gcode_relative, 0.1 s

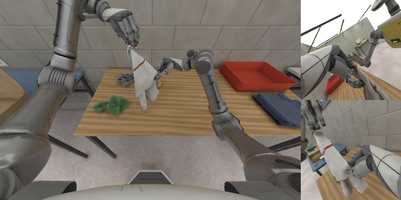R 589 -30 304, -30 74 -60, 91 41 5, 0, tips 17 42 134, 27 53 135, 8 51 135, -11 51 131. L 591 74 464, -25 -47 -85, 36 77 -53, 0, tips 16 -38 135, 25 -53 135, 9 -54 137, -12 -51 131. Base. Head 0 49. Camera 135 0 623, 66 0 -75, 0 -100 0

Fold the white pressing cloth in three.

T1 G91 G1 X1.9 Y-7.0 Z3.6 A-1.2 B-1.3 C-1.3 S0.3
T2 G91 G1 X2.2 Y-1.4 Z-1.3 A0.2 B-0.1 C1.2 S0.0
